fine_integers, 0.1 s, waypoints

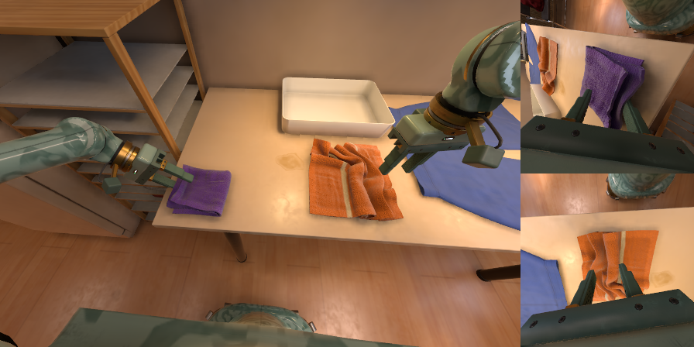R 468 -261 154, 0 1 -100, -19 98 1, 42. L 455 238 46, 3 -69 -72, -4 72 -70, 54. Base. Head 5 55. Camera 212 6 462, 57 5 -82, 9 -100 0
46788,-26066,15383,-3035,31228,98,4160,45505,23828,4609,-685,28986,-11734,5445,0,0,0,886,9608

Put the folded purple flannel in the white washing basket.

46807,-26098,15364,-3035,31230,100,4160,45470,24226,5009,-579,28961,-11646,6435,-9,42,1,923,9579
